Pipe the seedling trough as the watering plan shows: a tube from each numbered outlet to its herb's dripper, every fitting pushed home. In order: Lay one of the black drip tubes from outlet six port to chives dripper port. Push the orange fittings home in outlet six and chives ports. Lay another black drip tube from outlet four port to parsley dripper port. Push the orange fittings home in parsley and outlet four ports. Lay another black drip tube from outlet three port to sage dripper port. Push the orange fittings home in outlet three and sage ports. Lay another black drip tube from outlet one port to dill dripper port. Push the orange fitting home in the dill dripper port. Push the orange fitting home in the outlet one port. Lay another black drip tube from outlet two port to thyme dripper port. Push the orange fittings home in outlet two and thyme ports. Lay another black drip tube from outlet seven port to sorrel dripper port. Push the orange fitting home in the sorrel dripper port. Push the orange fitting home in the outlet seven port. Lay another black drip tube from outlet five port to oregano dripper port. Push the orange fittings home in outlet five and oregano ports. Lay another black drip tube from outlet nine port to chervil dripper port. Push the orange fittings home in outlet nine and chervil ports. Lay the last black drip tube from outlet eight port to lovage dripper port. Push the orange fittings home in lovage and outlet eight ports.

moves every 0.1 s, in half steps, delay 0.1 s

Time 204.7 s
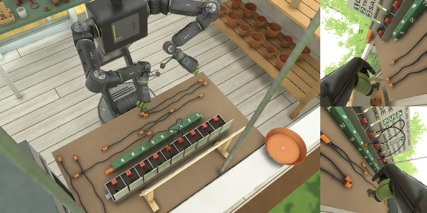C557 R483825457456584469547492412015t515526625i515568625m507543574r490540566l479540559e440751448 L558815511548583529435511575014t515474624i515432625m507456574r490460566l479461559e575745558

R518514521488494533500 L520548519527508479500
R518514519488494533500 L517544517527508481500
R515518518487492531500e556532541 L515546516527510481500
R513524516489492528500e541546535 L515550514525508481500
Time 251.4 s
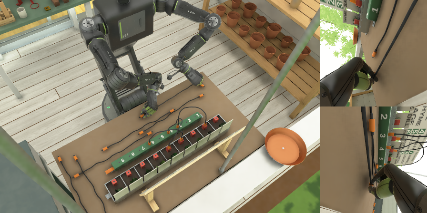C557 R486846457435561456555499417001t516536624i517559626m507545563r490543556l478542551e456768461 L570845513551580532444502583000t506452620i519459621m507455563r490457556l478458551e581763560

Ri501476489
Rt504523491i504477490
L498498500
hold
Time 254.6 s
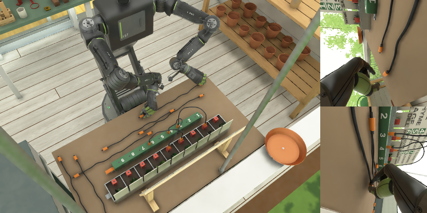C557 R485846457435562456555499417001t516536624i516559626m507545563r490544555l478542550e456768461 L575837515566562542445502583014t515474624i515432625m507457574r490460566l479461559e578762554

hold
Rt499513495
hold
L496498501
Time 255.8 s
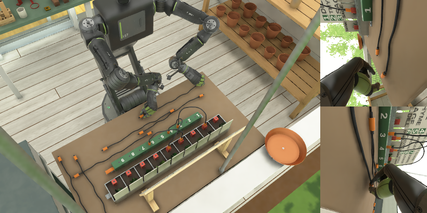C557 R485846457435562456555499417001t514536624i516559626m507545563r490544555l478542550e456768461 L573840514572561532458502591014t515474624i515432625m507457574r490460566l479461559e578762553

L489522498500520500500e503524518
Rt503513496i503486495 L494518499e500524512
L498516500e500522510
L498512500e499518508
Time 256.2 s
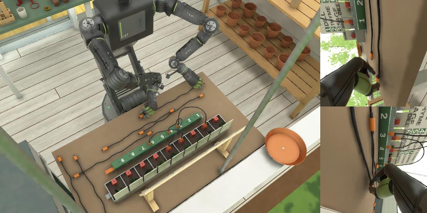C557 R485846457435562456555499417001t514536624i516559626m507545563r490544555l478542550e456768461 L572845513575561524469501595014t515474624i515432625m507457574r490460566l479461559e579767557

L498508502
hold
L498498500
hold
Lt501500501
hold
L500498500t501499501e502508512
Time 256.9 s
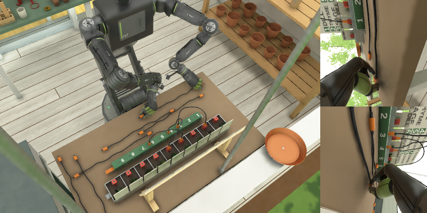C557 R485846457435562456555499417001t515536624i517559626m507545563r490544555l478542550e456768461 L572847513575561524469501595014t514474624i515432625m507457574r490460566l479461559e579769558

L500500500e503512516
L500502502e500514512
hold
Lt502499499
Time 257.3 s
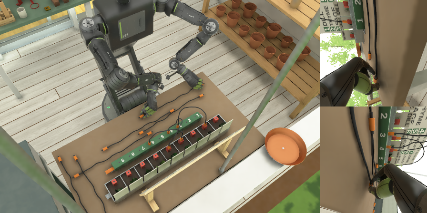C557 R485846457435562456555499417001t515536624i517559626m507545563r490544555l478542550e456768461 L572847512575561524469501595014t514474625i515432625m507457574r490460566l479461559e579771560

Lt503500499
hold
L498502502t502494500i500505500
L498502502t501495500
L501502504e502508512
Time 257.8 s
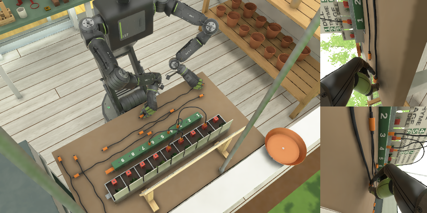C557 R485846457435562456555499417001t515536624i517559626m507545563r490544555l478542550e456768461 L572847512575561523469502595011t514471624i515434626m507457574r490460566l479461559e579771560

L501502504500500500500t501495500i501507500
Li501507500
Lt501496500i501508499
Rt503514495i501486495 Lt501495500i501510499
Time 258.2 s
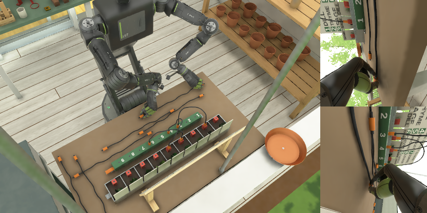C557 R485846457435562456555499417001t515536624i517559626m507545563r490544555l478542550e456768461 L573847512576561523469502595006t514468624i515437627m507457574r490460566l479461559e579772562

Lt501495500
Li501509499
Lt501495498i502509497
Lt502489496i503516494m500500498r500500497l500499498
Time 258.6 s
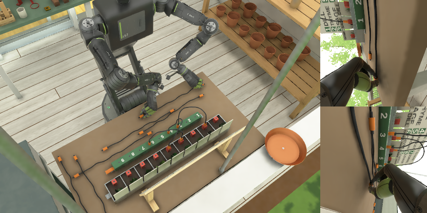C557 R485846457435562456555499417001t516536624i516559626m507545563r490544555l478542550e456768461 L573847512576561523469502595002t514465625i515440627m507457574r490460566l479461559e579772562

R500496502502500498500 L499502506500500502500t502482493i504522491m500500497l501500497
R500486502506500489500 L497492505498500513500t502482493i504522491m500500497r500500497l501500497
R503476504513500479500 L492480501494500523500i504522491m500500497r500500497l501499498
R505474507516500475500 L489474494491500528500t502485495i503519493m500500497r500500497l501500498
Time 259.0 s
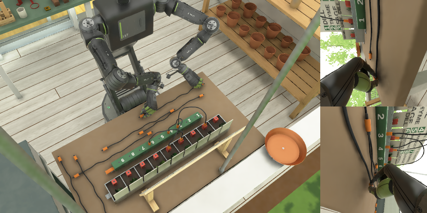C557 R486844457440569459555498417001t516536624i516559626m507545563r490544555l478542550e452766458 L572845513570568521469502595000t514464624i516442626m507457571r490460562l479461556e581770566

R508480509517500472500 L488478492489500530500t501490497i502513496m500500497r500500497l500500498
R509482506517500472500 L488482492489500530500t502491498i502511497m500500497r500500497l500500498
R509482506518500474500 L486482492489500530500m500500497l500500498
R510484508518500474500e462482483 L486482492489500530500m500500497r500499497l500499498
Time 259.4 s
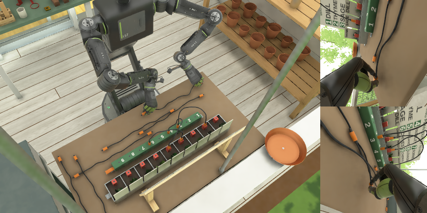C557 R489841459454582468555498416001t516536624i516559626m507545563r490544555l478542550e446763455 L569843511555582517469502595001t515465625i516442626m507457567r490460559l479460554e584766573

R510486508517500472500 L488484492489500530500t501490497m500500497l500499498
R509484506517500472500 L488484492489500530500
R507486507518500474500 L488484492491500528500
R503490504511498484500 L491488496495500517500m500499499r499499499l500499499
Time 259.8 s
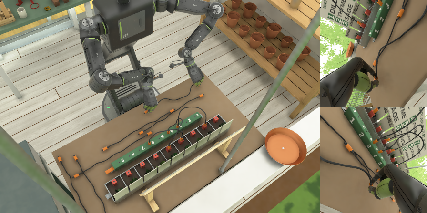C557 R492838461471594480554498416001t516536624i516559626m507545563r490544555l478542550e437760451 L566840509534593510469502595001t515465625i516442626m507457564r490459557l478459552e585762582

R498496502
hold
Rt501513496
hold
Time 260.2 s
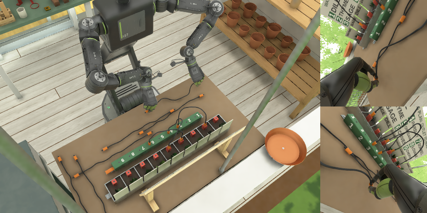C557 R493838461476595482555499416001t516536624i516559626m507545563r490544555l478542550e433760450 L566839508529595509469501595002t515465625i516442626m507456563r490458556l478458551e586761584

hold
R496500501
R494500499
hold
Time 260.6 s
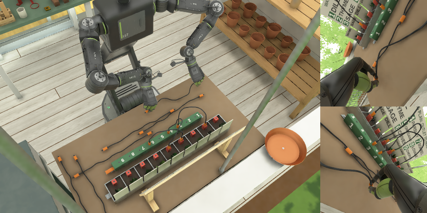C557 R492838461476595482555499416001t515535624i516558626m507545563r490544555l478542550e432760450 L566839508529595509469501595002t515465625i516442626m507456563r490458556l478458551e586761584

L498498500
hold
Lr500499500
R500498502501502494500 L496498499495496505500t502486496i502514495e500496498
R503500504505506485500 L491498494488488514500t502485495i502515494
R505502503510506478500 L488498490485482519500m500499499
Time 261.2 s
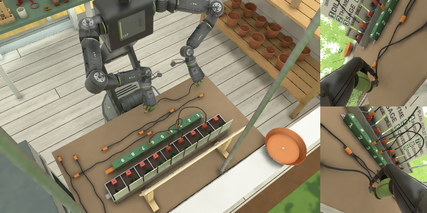C557 R493838462479596484554498416001t515535624i516558626m507545563r490544555l478542550e431761450 L565839508526596507466503594001t515465625i516442626m507456563r490458556l478458551e586761585

R505502505512506475500 L486498488483482519500
R505502505510506476500e471510497 L486498488483482519500
R505502505509506474500 L486500490484482521500
R505504505509506474500 L488500490484482521500
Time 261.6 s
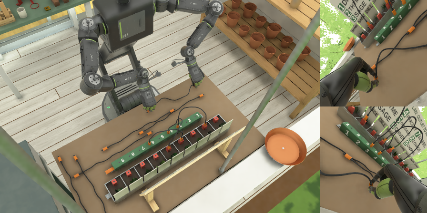C557 R495839463496600492549495413001t515535624i516558626m507545563r490544555l478542550e423763449 L562840505510599497453507588002t515465624i516442626m507455563r490458556l478458551e585763587

R505504505510506476500 L486500490484482521500
R507502505510506476500 L486500488483482519500
R505502505511506474500e472514503 L486500490483482519500
R505504503511506474500 L486500490484482521500
